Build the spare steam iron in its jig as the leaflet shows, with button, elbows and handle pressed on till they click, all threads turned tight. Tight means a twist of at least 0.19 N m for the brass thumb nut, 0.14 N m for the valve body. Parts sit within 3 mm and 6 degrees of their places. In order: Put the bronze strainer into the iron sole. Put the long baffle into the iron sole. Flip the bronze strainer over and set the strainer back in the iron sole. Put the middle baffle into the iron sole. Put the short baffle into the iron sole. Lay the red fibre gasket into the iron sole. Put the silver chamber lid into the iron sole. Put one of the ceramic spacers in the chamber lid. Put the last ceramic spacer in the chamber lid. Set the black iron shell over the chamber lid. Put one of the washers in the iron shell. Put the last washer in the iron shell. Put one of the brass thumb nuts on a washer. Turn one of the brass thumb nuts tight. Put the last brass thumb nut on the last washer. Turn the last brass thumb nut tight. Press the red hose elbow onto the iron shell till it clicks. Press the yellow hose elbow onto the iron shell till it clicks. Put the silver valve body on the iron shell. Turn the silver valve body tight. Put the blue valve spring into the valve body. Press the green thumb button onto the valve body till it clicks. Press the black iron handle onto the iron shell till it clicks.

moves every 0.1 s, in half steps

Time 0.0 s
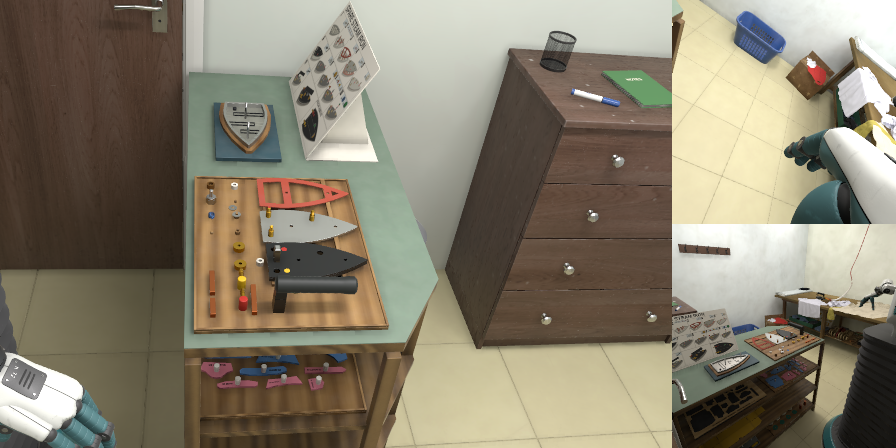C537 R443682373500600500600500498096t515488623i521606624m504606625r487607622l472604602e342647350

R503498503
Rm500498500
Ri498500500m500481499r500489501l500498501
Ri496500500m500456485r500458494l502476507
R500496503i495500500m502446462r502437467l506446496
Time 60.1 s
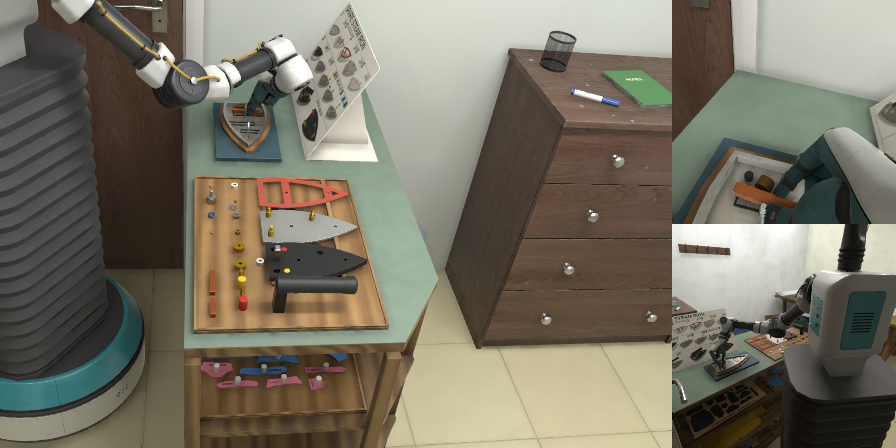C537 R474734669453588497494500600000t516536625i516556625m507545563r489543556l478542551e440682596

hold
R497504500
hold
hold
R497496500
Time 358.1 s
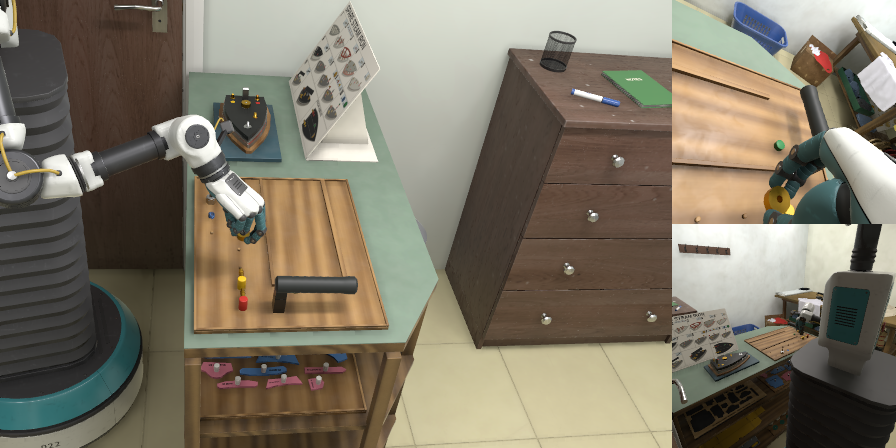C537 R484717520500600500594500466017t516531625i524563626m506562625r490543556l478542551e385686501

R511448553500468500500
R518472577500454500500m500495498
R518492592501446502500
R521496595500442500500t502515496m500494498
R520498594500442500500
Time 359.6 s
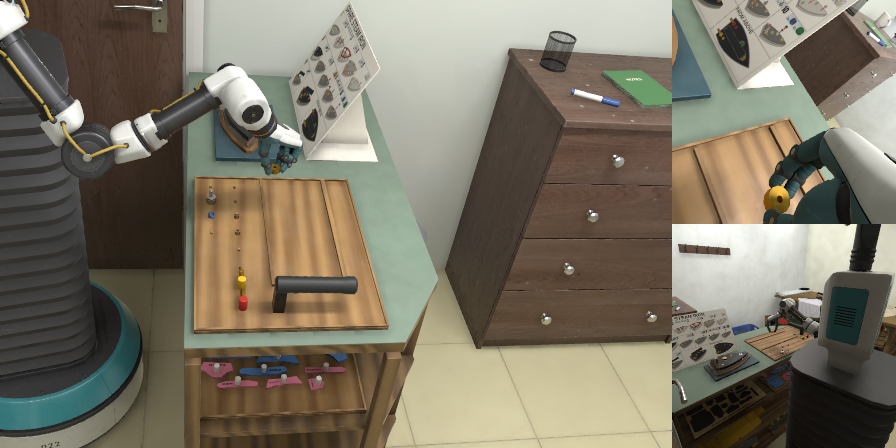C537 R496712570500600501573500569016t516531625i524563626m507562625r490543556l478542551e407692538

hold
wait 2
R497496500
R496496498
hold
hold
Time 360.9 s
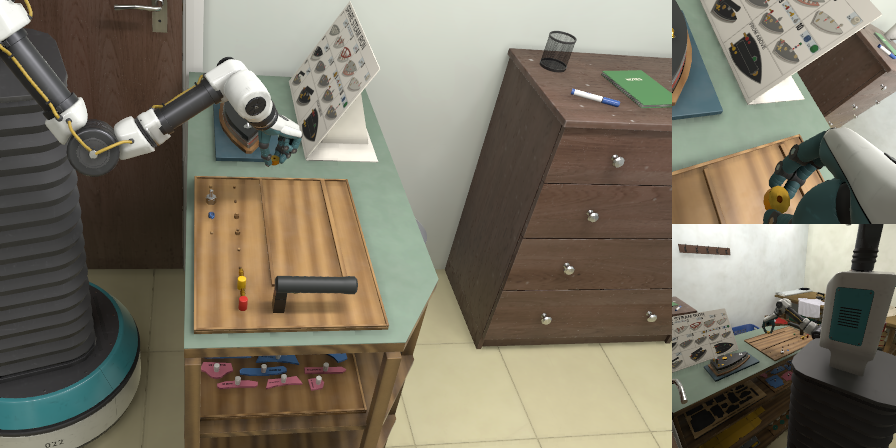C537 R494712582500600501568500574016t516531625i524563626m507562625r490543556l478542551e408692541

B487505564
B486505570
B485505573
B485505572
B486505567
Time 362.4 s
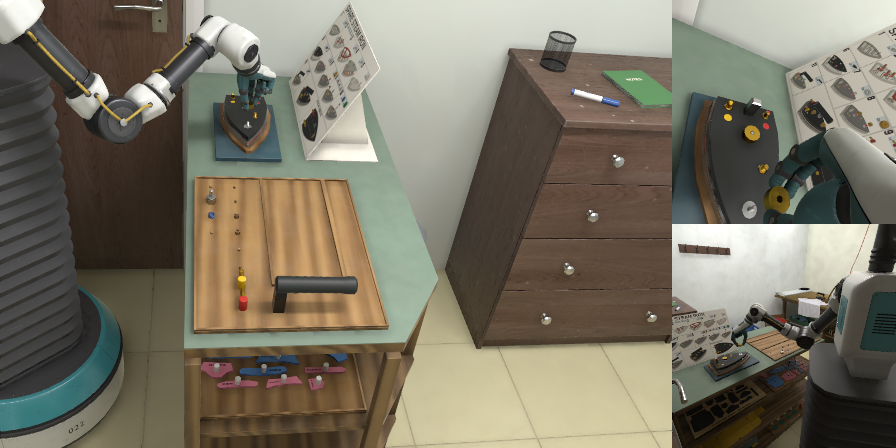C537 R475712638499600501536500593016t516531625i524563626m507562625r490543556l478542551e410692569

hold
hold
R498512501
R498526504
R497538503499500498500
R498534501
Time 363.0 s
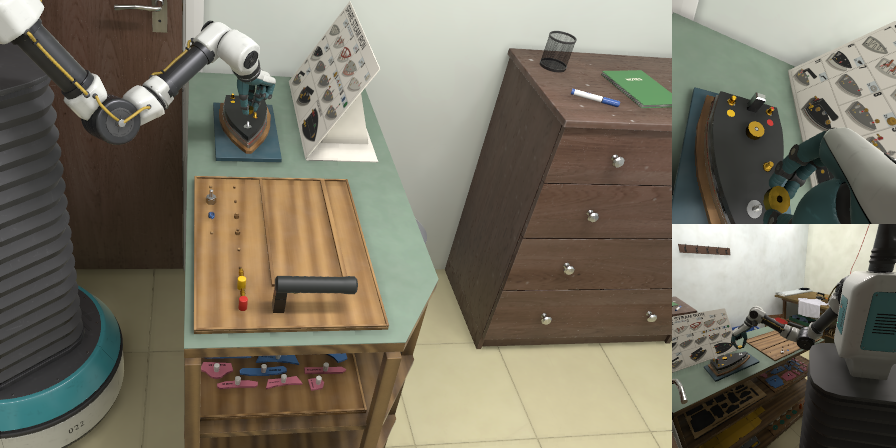C537 R475716638499600501536500593016t516531625i524563626m507562625r490543556l478542551e408693570

R497524500
R497512500
hold
hold
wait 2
R497496503
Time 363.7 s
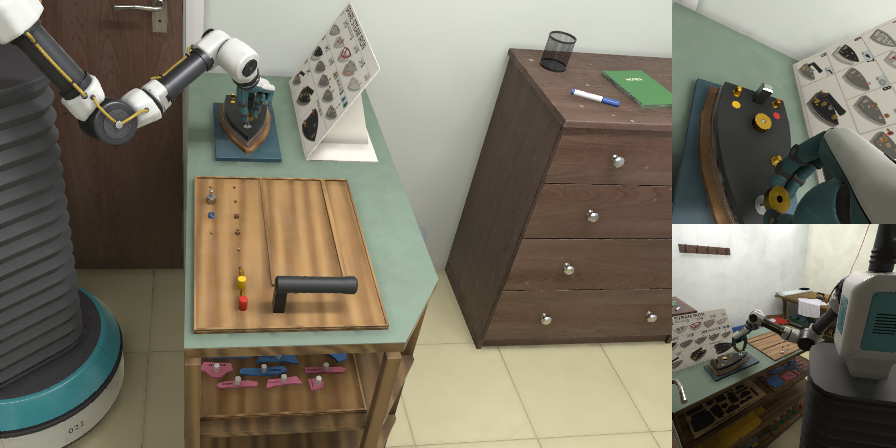C537 R475721638500600500536500593016t516531625i524563626m507562625r490543556l478542551e407694570

R497498503
R497500503
R497502500
R497504500
R497506500
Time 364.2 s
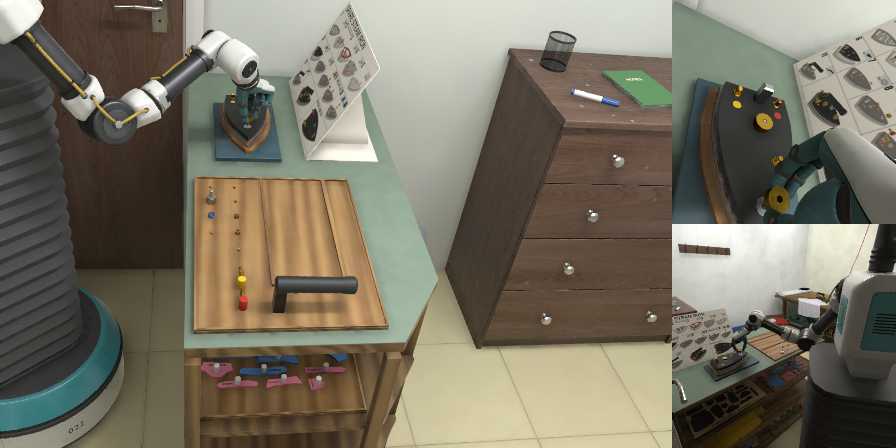C537 R475722639500600500535500593016t516531625i524563626m507562625r490543556l478542551e407694570

R497506500
R497508500
R497496500
hold
hold
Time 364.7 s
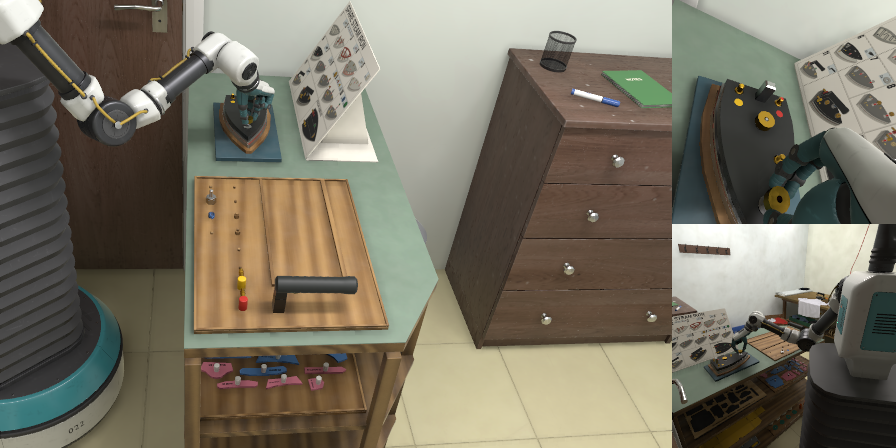C537 R475723639500600500535500593016t516531625i524563626m507562625r490543556l478542551e407694570

hold
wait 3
R499498498
R499502498
R497504497m499493497
R497504500
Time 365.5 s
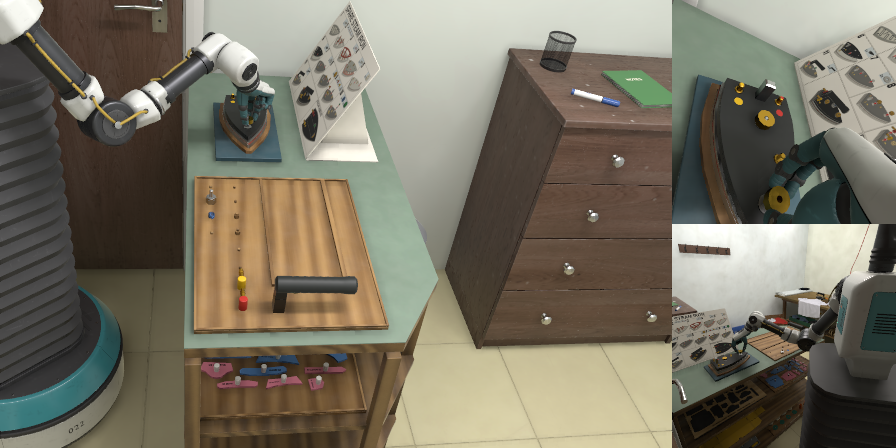C537 R475724638500600500535500593016t516531625i524563626m506562625r490543556l478542551e406694570

R497504500
R497502500
R497500500
hold
hold
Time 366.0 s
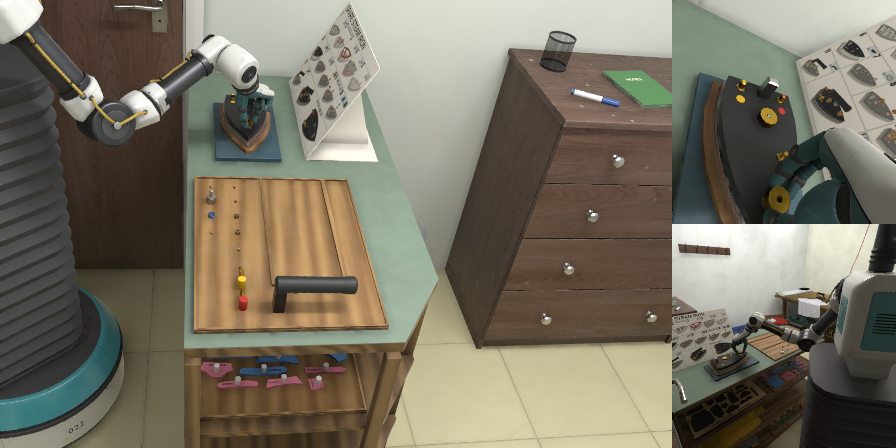C537 R475725639500600500535500593016t516531625i524563626m506561625r490543556l478542551e406694570

R497498500500540500500
R497498500500582500500
R496498501500604500500t501516496i498489497m500495498
R496496501500606500500
R496498501499606498500
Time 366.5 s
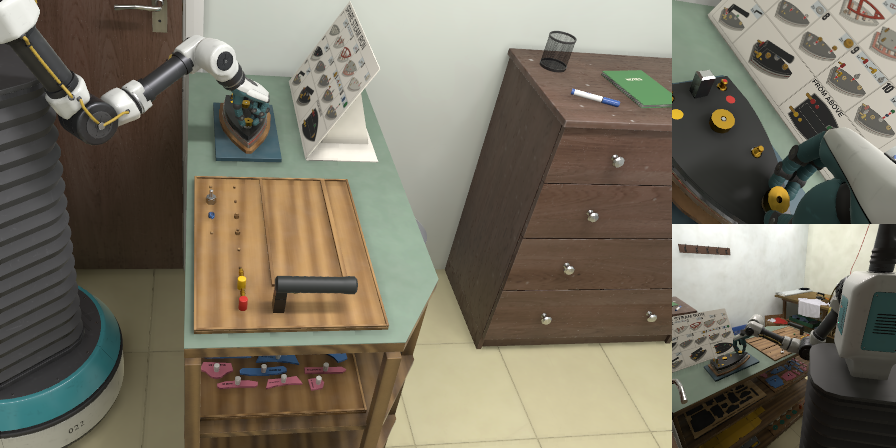C537 R475725638499600501588500548016t514531625i525563626m506561625r490543556l478542551e395699578

R496498501499600498500
R498496501499566498500
hold
hold
R497498500
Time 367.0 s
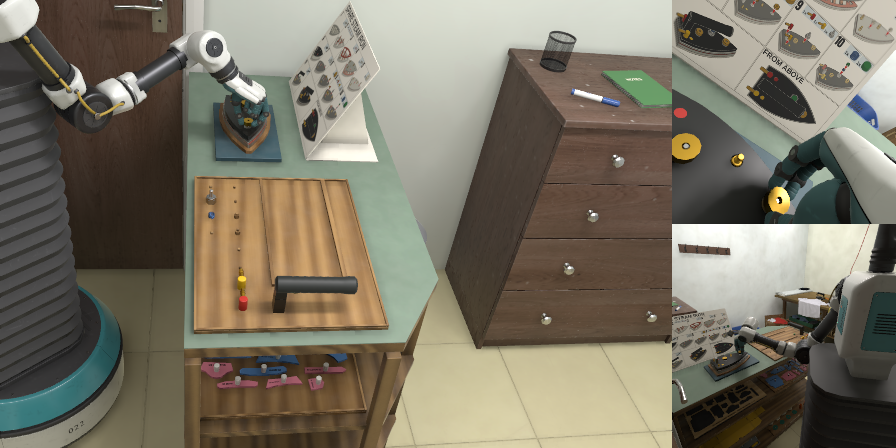C537 R475725639500600501599500512016t513531625i524562626m506561625r490543556l478542551e390698588

Rt505517495
Rt502508498i499495499m500497499
Rt499500500i500499500m500499500
Rt500498500i500502500m500502500
Rt500496500i500504500m500504500
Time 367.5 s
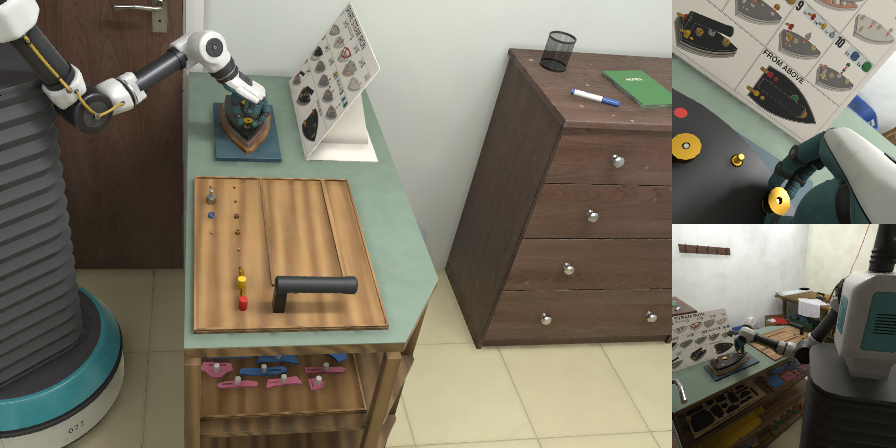C537 R475725639500600500599500512020t513529625i525564626m506563625r490543556l478542551e390698588

Rt501494500i499506500m500507500r500499502l500499501
Rt501496499i499504499r500497503l501497503
Rt501499499i499501499m500502500r500498506l500498505
Rt501501499r500499504l500499503
Rl500500502
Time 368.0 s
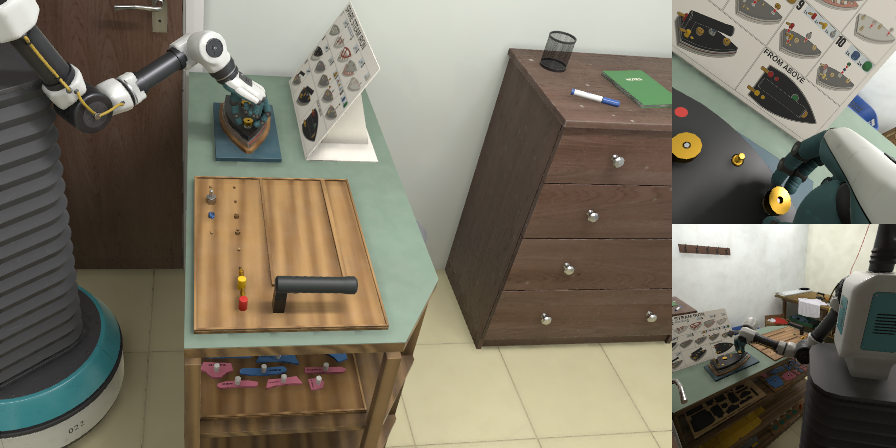C537 R475725639500600500599500512027t515526624i523568625m506568625r490540562l478539556e389698588

Rt501501500r500500502l501500502
hold
Rr500500502
Rr500500502l500500502
R497496503r500500502
R497494515r500500502l500500502
R495492528
R487494524r500500501
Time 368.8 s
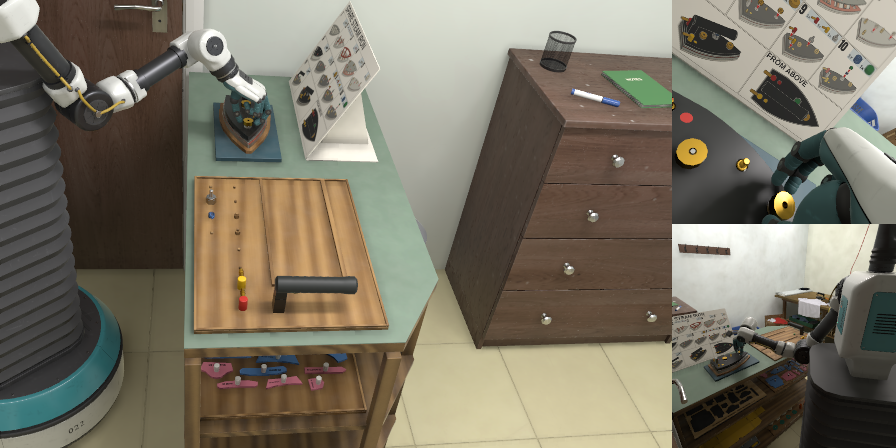C537 R475725641500600500599500512027t515526624i523568625m506568625r490540565l478539559e389697590

R479496513
R483496486
R491496465
R498498449498502501500m500496499
R503498448
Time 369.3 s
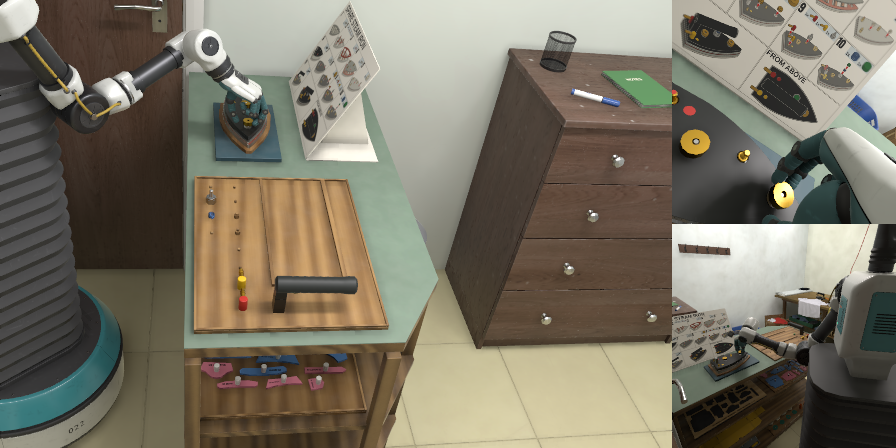C537 R473724638500600501599500512030t515526624i524571626m506571626r490540566l478539560e388699587

R518500466m500494499
R530498492i499493499m500499500
R528496523i500497500
R511496543m500501500
R497498552i500501500m500501500
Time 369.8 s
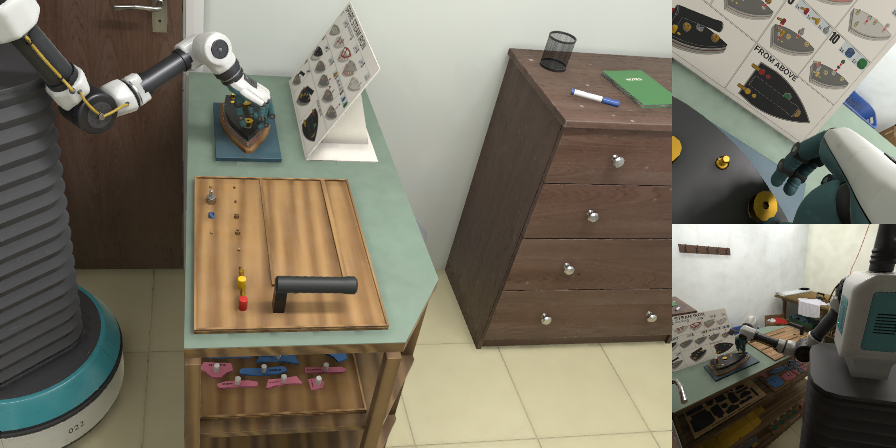C537 R478725637499600500599501511028t512524624i524567625m506567625r490540566l478539560e392697588

R489496552t503502500
R475496532t505506500
R463496503
R468498475t501501500
R485496458
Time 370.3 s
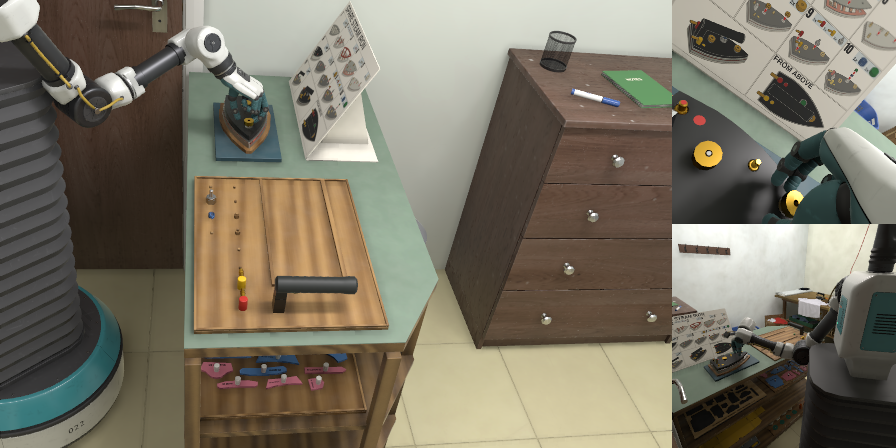C537 R473725643500600500599500511027t516527625i524567625m507570626r490540566l478539560e388697591

R497498447t499499500
R504498446m499493499
R518498466m500493499
R530498492i499493500m500498500
R527496522i499496500m500501500
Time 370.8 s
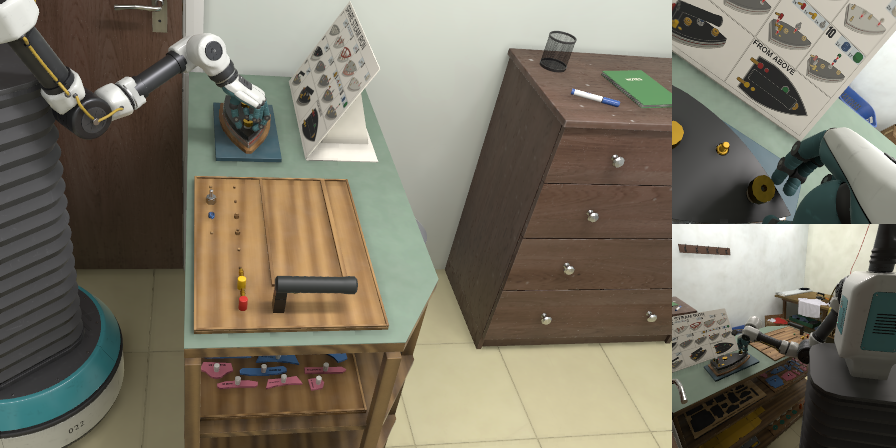C537 R476725634500600500599500511026t515526625i524568625m506566625r490540566l478539560e391699584

R512496542i500499500
R497498552
R489496552t504502500
R475496532t507506500
R464496504t504505499
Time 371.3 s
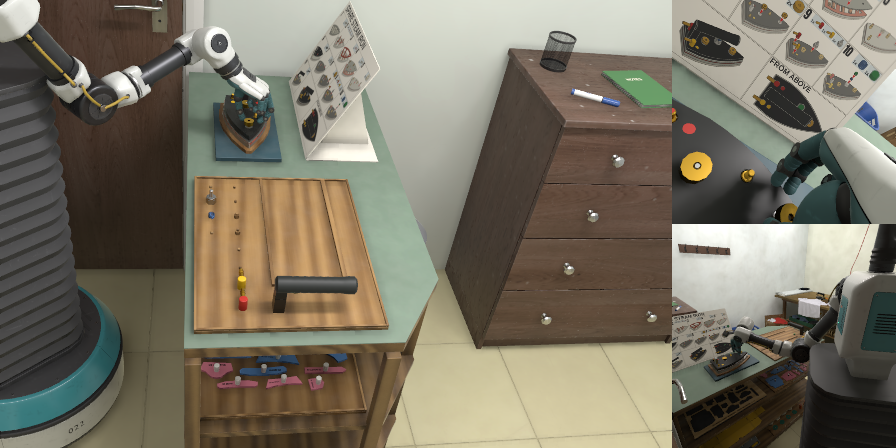C537 R476725644500600500599500511027t515525625i524567625m506567625r490540566l478539560e391695593

R468498475t501501500
R485496458t499500500
R497498447t499499500m500497499
R504500446m499493498
R518500466m499493498
